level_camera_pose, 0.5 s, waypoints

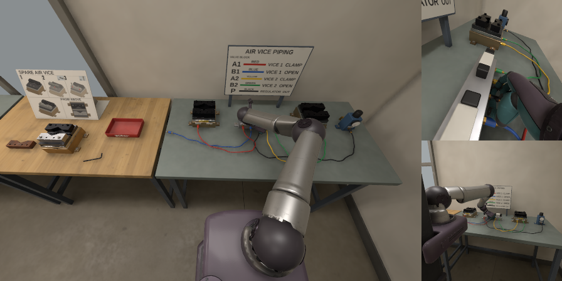R 297 803 676, 5 94 34, 99 0 -15, 1, tips 14 35 106, 18 57 109, 7 45 62, -10 43 56, -22 42 51. Base. Head 2 54. Camera 821, 0 81 59, 100 0 0
R574701419505594534599500485001t500500500i500500500m500500500r500500500l500500500 B500500500 E500500

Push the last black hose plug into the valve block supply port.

R574701419503594535600500490000t506520488i505479486r500499500l501499501
